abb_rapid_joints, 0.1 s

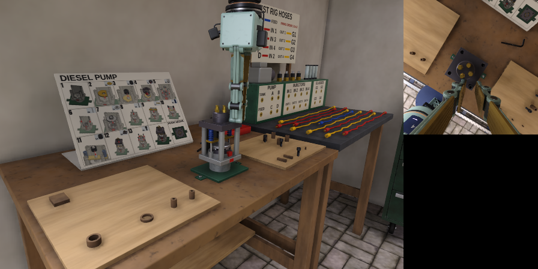R joints 11 18 126 1 36 -37, 577 -99 161, 1 1 -100, 43 -90 -1, 26. Torso joints 50. Camera 141 435 283, 71 -65 -26, -68 -74 1
MoveAbsJ [10.6,17.9,126.3,1.0,35.6,-37.2], vmax, fine, tool0;
g_MoveTo 25.6;
Set_torso [50.0];

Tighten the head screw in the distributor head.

MoveAbsJ [10.6,17.9,126.3,1.0,35.5,-37.1], vmax, fine, tool0;
g_MoveTo 26.6;
